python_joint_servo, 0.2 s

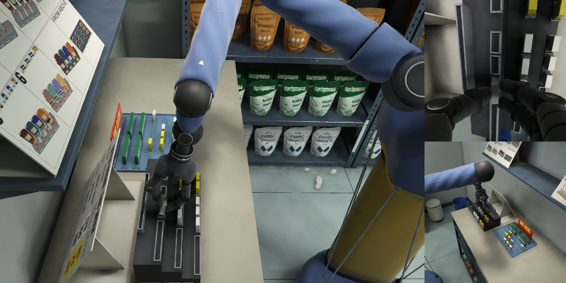R joints 42 116 -65 122 -55 -7 -7, 380 -800 175, 18 -20 -96, -30 92 -24, 8, tips 0 -16 176, 15 14 178, -15 14 178. Torso joints 813. Base. Camera 947 -506 1037, -69 -20 -70, -32 95 5
arm.servo_j([0.731, 2.033, -1.133, 2.129, -0.967, -0.125, -0.121])
arm.gripper.move(0.008)
arm.move_thumb(0.000, -0.016, 0.176)
arm.move_index(0.015, 0.014, 0.178)
arm.move_middle(-0.015, 0.014, 0.178)
torso.move(0.813)
base.move(0.000, 0.000, 0.000)

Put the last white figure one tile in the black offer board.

arm.servo_j([0.715, 2.006, -1.100, 2.063, -1.019, -0.019, -0.153])
arm.gripper.move(0.000)
arm.move_thumb(0.000, -0.009, 0.173)
arm.move_index(0.015, 0.009, 0.176)
arm.move_middle(-0.015, 0.008, 0.176)
